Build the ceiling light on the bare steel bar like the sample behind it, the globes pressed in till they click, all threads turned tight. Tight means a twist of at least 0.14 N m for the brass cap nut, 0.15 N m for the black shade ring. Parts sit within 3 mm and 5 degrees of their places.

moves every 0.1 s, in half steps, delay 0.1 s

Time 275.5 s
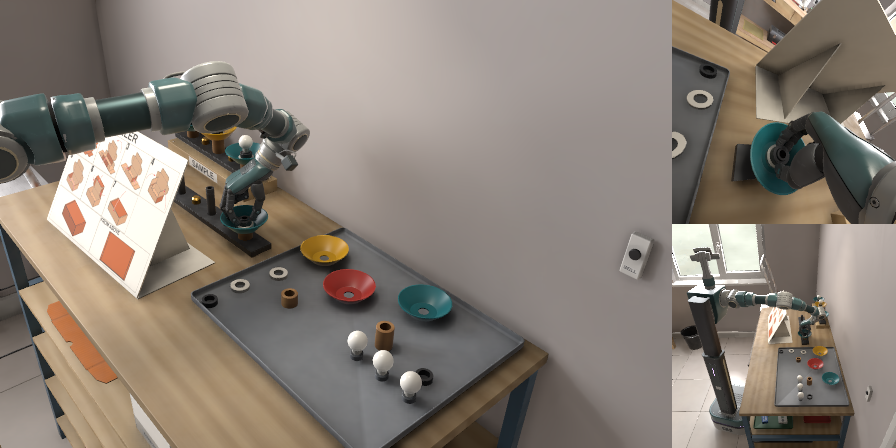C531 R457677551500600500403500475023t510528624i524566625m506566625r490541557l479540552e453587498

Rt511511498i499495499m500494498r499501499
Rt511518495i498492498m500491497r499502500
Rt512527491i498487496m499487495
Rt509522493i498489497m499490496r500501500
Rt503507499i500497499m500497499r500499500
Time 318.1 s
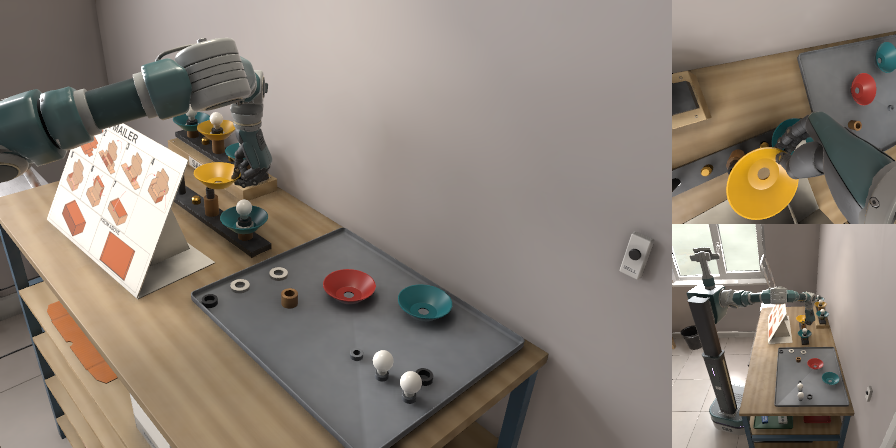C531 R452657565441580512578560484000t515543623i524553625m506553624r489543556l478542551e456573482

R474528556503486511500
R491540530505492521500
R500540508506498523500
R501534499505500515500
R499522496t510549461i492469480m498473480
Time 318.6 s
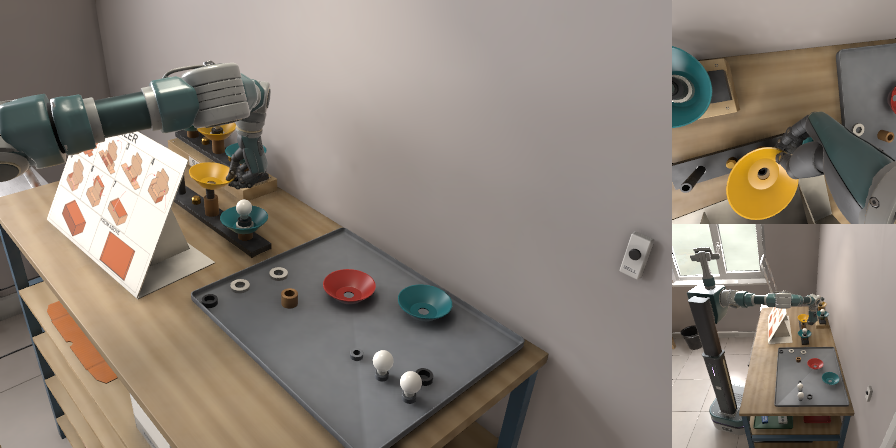C531 R447665575431571508571570492000t515543623i524553625m506553624r489543556l478542551e454585493

R494514497501500501500
R493508499
R491504497
R491498497498500493500
R491492497498500484500
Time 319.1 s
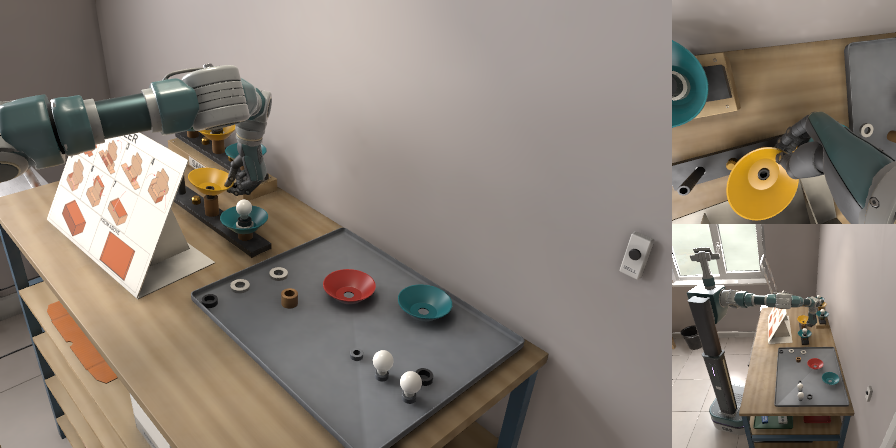C531 R446669576430571509570571492000t515543623i523553625m506553624r489543556l478542551e454586494

R490490499497500477500
R491492497495500476500
R494500497497500483500
R499506499
R500506497
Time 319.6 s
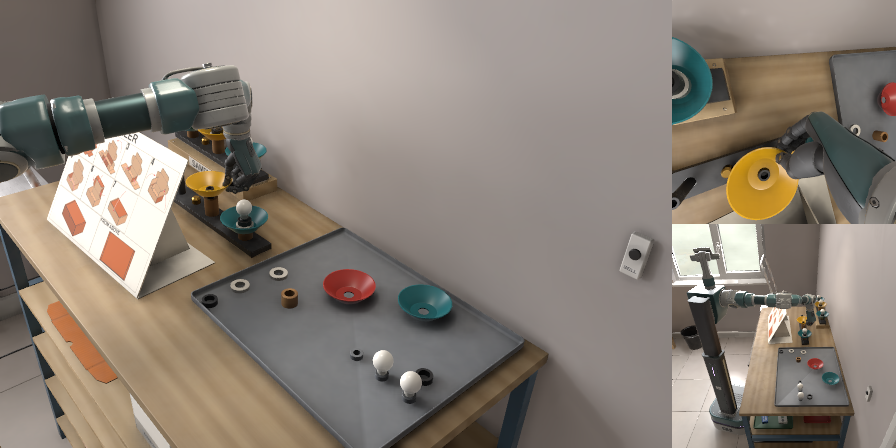C531 R445668576443582507581558491000t515543623i523553625m506553624r489543556l478542551e454586495

R501502496
hold
hold
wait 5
R499502496
R499510496
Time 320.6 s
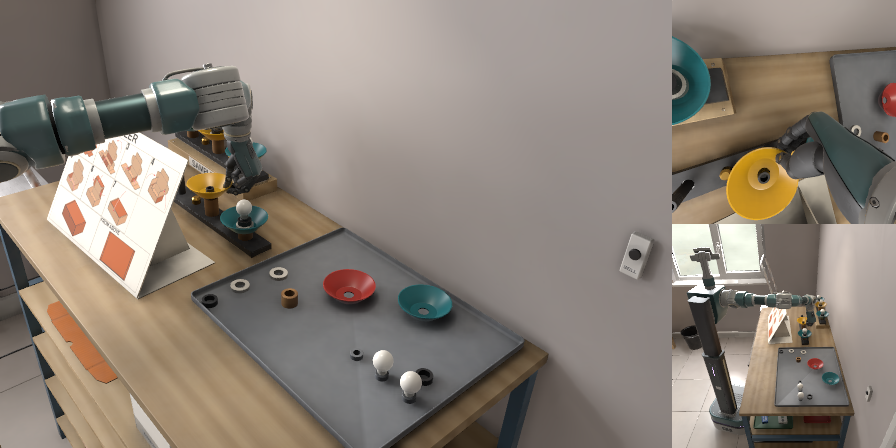C531 R445669576443582507581558491000t515543623i523553625m506553624r489543556l478542551e454586495

R499514496
R499512499t507540475i494475486m499479486
R497506497t502515494i498491496m500492496
R499502496t500499500i500501500m500501500
hold
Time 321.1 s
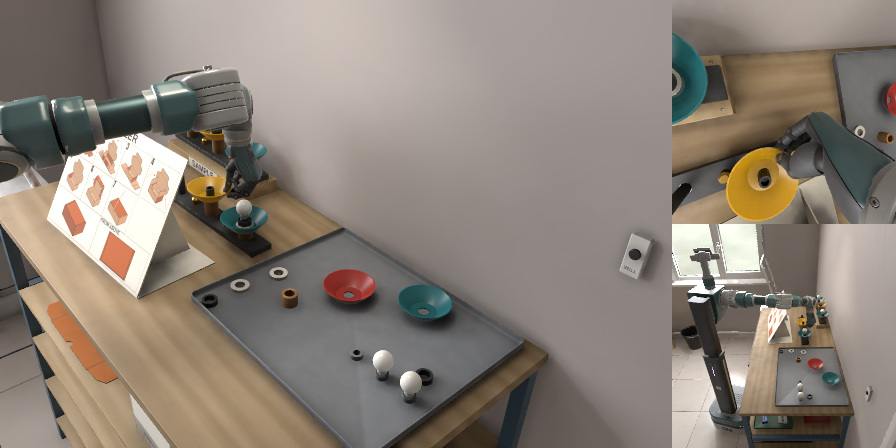C531 R445672576442581507581558491000t514542623i523553625m506553624r489543556l478542551e454587496

Rt500499499i500502500m499502500
Rt500499499i500502500m500502500
Rt500494500i500506500m500506500r500499501l500499501
Rt500490500i500508500m500508500r501497503
Rt501491501i500506500m500506500r500498506l501498505
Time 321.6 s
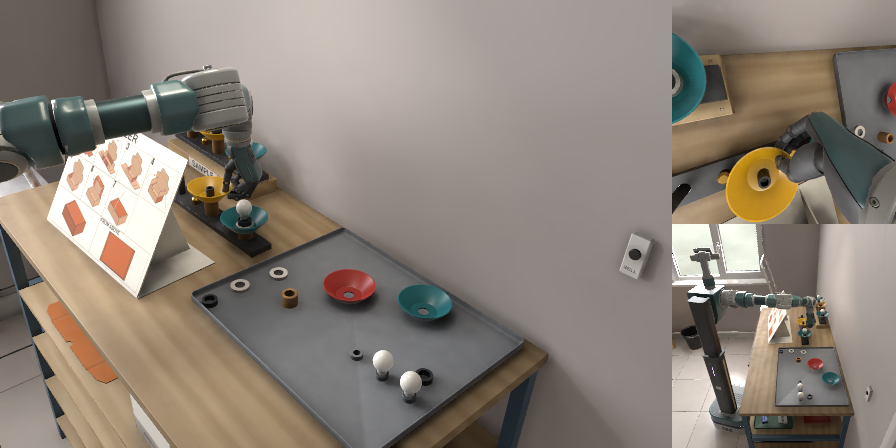C531 R445672576442581507581558491004t514538623i524557625m506557625r489542556l478541551e454587496

R503492497t501496501m501502500l501499504
R510482496r500500503
R518466495r500500502l500500502
R521450495t500501500r500500502
R520444491500502500500r500500502l500500502
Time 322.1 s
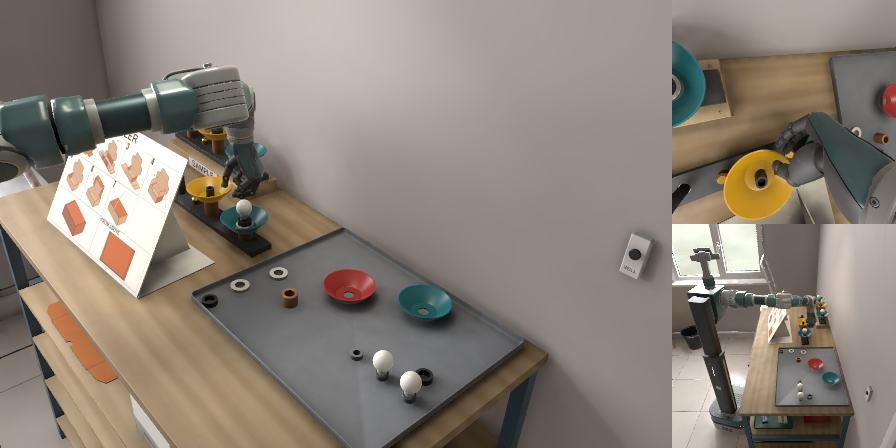C531 R448669575442582506581558491017t515531624i524563625m507562625r490540562l478540556e454586495

R512450484500508497500t500499500i500501500m500502501r500500502
R514458469498520490500t500493500i500507500m500507501r500500502l501500502e508476472
R519464449495534485500t500488500i500512500m500512500r500500502e508462463
R526474433494544483500t500484500i500516500m500516500e505452460
R531486424493548479500r500500501l500500501e501452465
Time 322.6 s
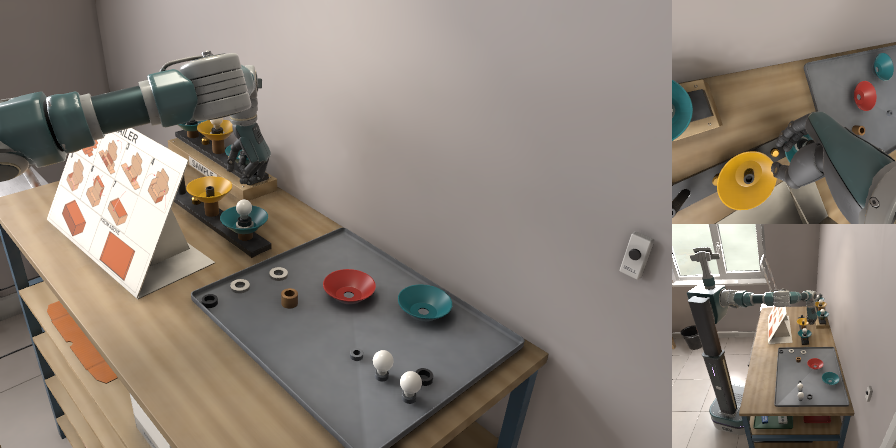C531 R453657570449585513582553478028t515525624i524569625m507568625r490540565l479539558e456578488

R531494424490550479500
R530498426486552480500
R531500427484552482500
R531502427484552482500
R533502429483552483500
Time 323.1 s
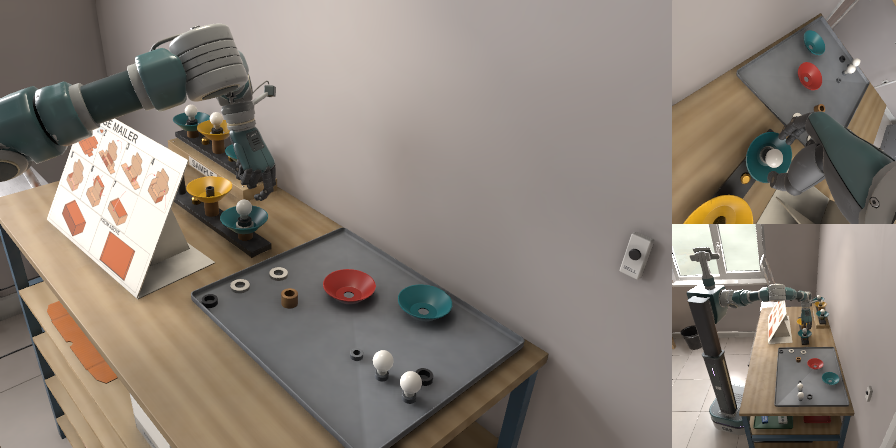C531 R463656549477595523568533434052t515513624i524580625m507580625r490540566l478539559e455565480

R531502427480550486500
R530514434480548489500
R527536440483544492500
R525562446484540493500
R526578447483540495500
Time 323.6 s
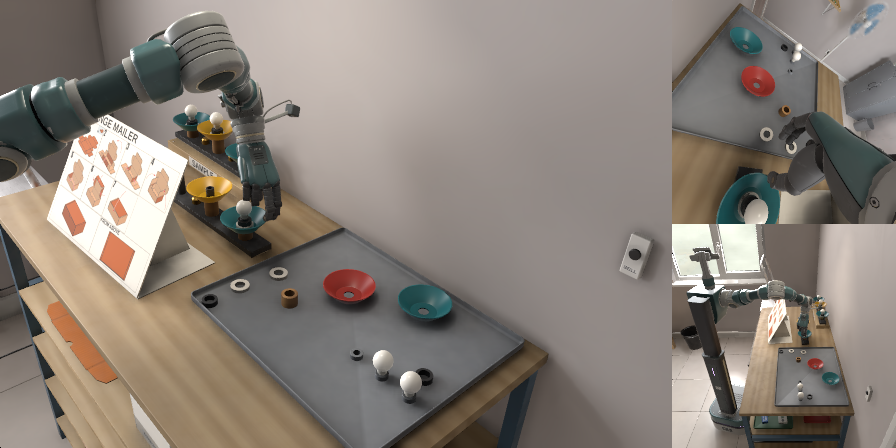C531 R471660533494599514539515409052t515513624i524580625m507580625r490540566l478539559e454564481

R522580452483536495500
R519574457484532496500
R515556467489524497500
R510536479493514499500
R504516487497508500500
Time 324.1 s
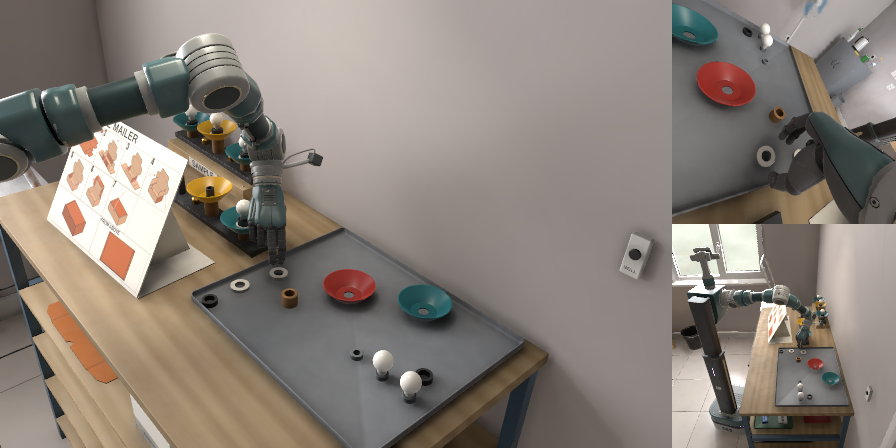C531 R478679521500600501509501400052t515513624i524580625m507580625r490540566l478539559e455575489

R498506493
hold
hold
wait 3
R499498501
hold
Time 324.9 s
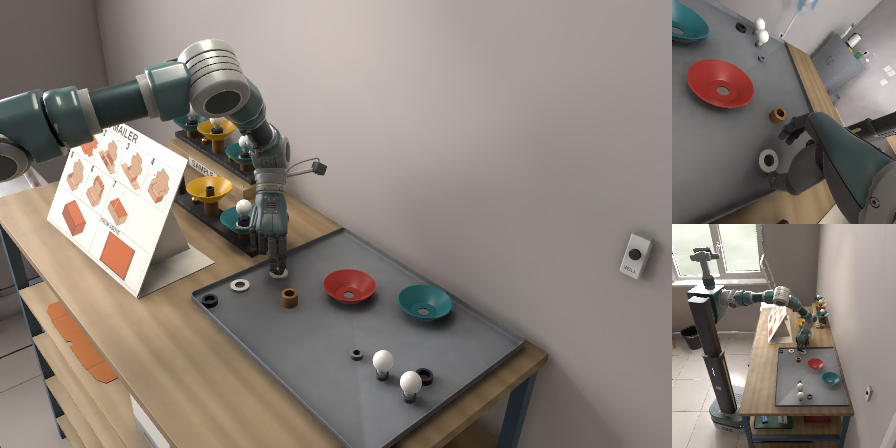C531 R479682520500600500506500400052t515513624i524580625m507580625r490540566l478539559e455577490

hold
R499502499
R499510499
R500520500
R501532501
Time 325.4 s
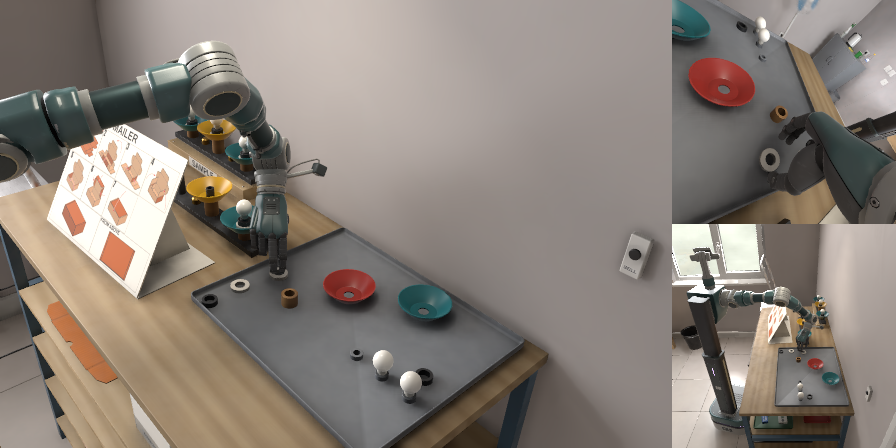C531 R479683520500600500506500400052t515513624i524580625m507580625r490540566l478539559e455578491

R500540500
R499536499
R499524499
R499510499
hold
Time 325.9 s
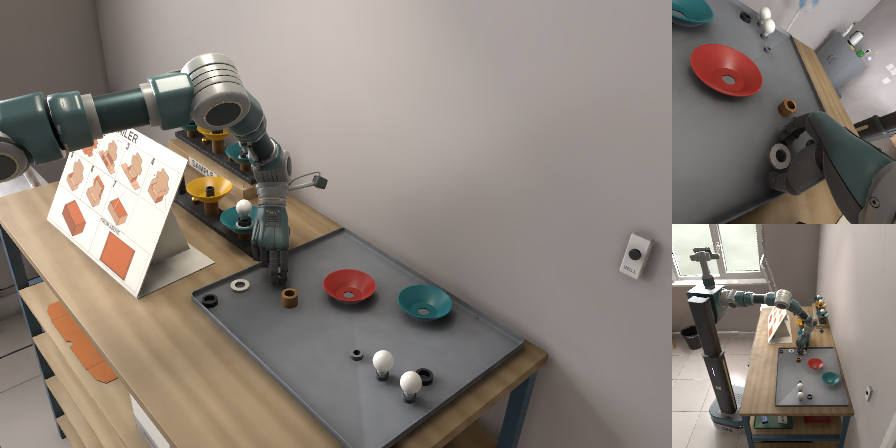C531 R479690520500600500506500400052t515513624i524580625m507580625r490540566l478539559e454583494

R499510499
hold
Rt500504500i500497500m500498500
R499506499t500506500i500495500m500495500
R499504499
Ri500495500m500495500
R496504499t501505500i500495500m500495500
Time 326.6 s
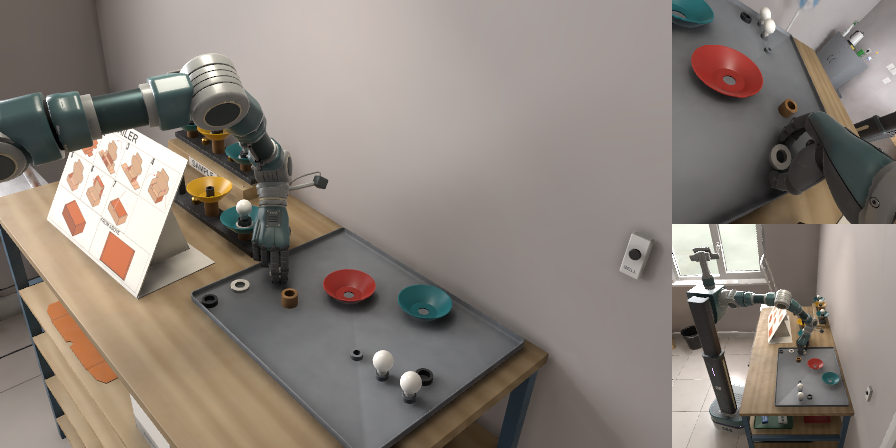C531 R480690520500600500506500400047t514515624i524577625m506576625r490540566l478539559e454584494

R494504497499498501500t501505500i500495500
Ri500495500m500495500
Rt501505500i500495500m500495500
Ri500495500
Rt500505500i500495500m500495500
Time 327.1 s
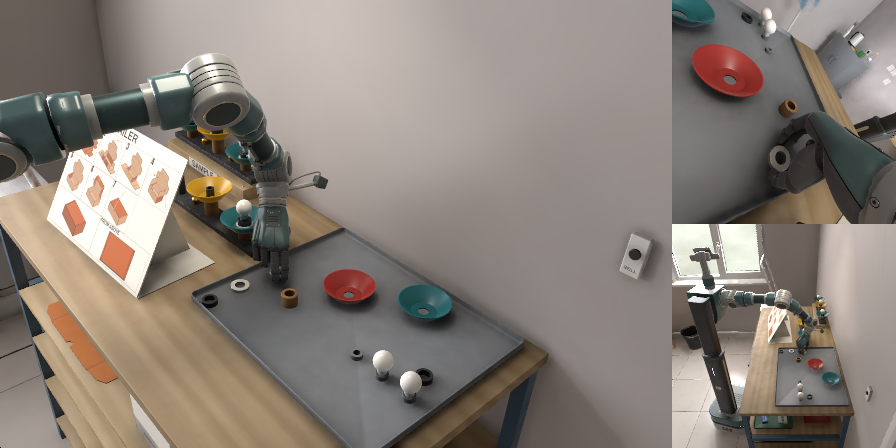C531 R479690520500600500506500400038t515517624i524572625m506568625r490540566l478539559e454583494

Rt500506500i500495500m500495500
Rt500501500i500494500m500501500
Ri500494500m500501500
Ri500494500
R496504499499498499500i500494500
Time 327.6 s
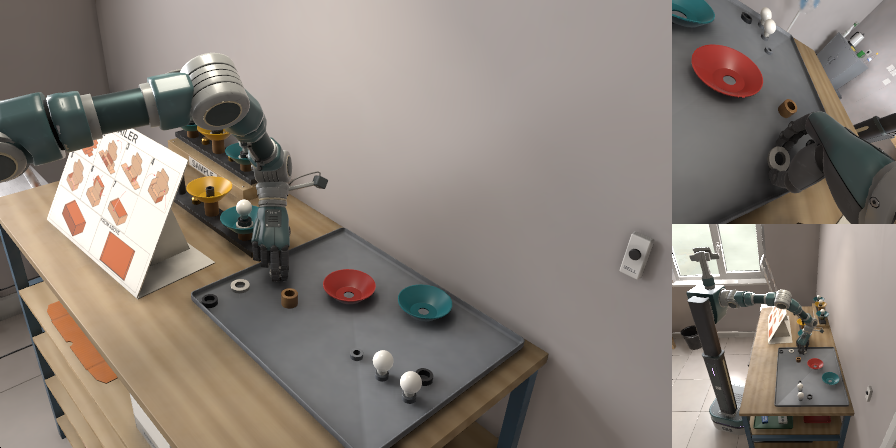C531 R479690520500600500506500400035t515517625i524565626m506568626r490540566l478539559e454583494

R497502500t500505499i500498499m500498499
Rt501510499i499497499m500496499r500500498l500500498
Rt501511499r500500497l501500497
Ri499496499
Ri499495499m500496499r500500497l501501498
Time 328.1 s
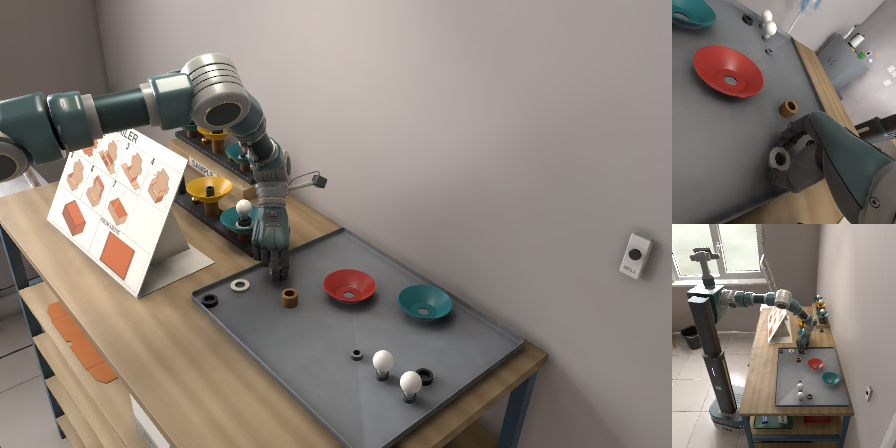C531 R479690521501600500507499400032t515519625i524564626m506567625r490540563l479539557e454583494

R497500497r500500497l500500498
R497490497
R496474499r500500497l500500498
R490444507500506500500t501508499i500496499m500497499l500501498e504478482
R483422514500514500500t501506499r500501498e505474474
R474410527500524500500r500502499e503478483
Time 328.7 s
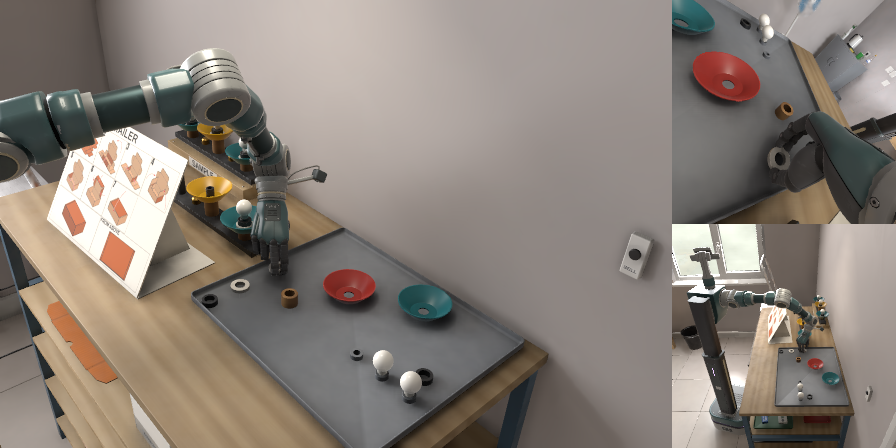C531 R479685521500600499506499400031t515519625i524564626m507566625r490540560l479540554e455580491

R465406539500532500500t501507499
R460408547500538500500t501509499
R457416550500542500500
R451440556500548500500r500501499
R446468562499552501500m499496499l500501499
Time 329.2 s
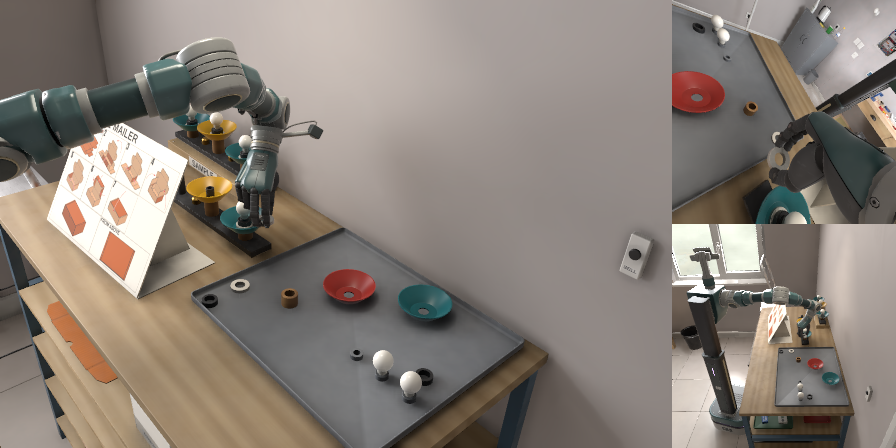C531 R470661531501600500476500403031t515519625i524564626m507566625r490542559l478541553e455575488

R442490566499554501500
R440498568500556500500
R440500565501556499500
R442498563501554499500
R442500563501554501500
